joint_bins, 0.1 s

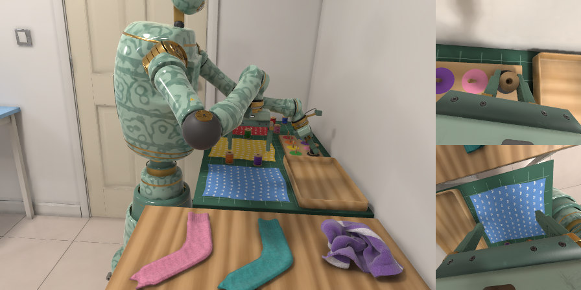R joints 51 58 -46 138 127 -137 30, 341 -250 163, 1 0 -100, -100 0 -1, 110. L joints 55 12 -55 72 44 -78 -120, 649 76 41, 57 -10 -82, -17 -99 0, 33. Torso joints 310. Base. Camera 270 -1186 521, -3 93 -36, 100 5 4

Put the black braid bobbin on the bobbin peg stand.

128 128 128 128 128 128 128 255 128 128 128 128 128 128 128 69 128 128 128 128
